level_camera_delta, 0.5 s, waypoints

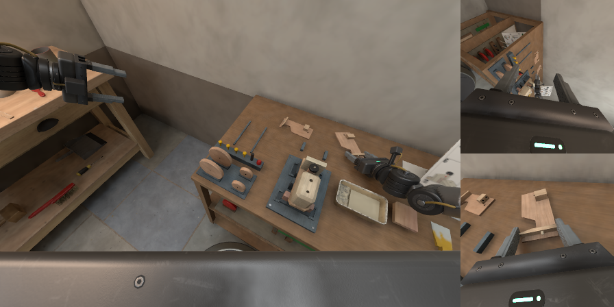R 552 604 419, -1 47 88, 100 0 1, 72. L -318 288 435, 75 51 43, 44 -86 25, 71. Base. Head 0 55. Camera 1410, 0 82 57, 100 0 0

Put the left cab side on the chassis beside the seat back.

R478371488485497484489 L500500500 B500500500
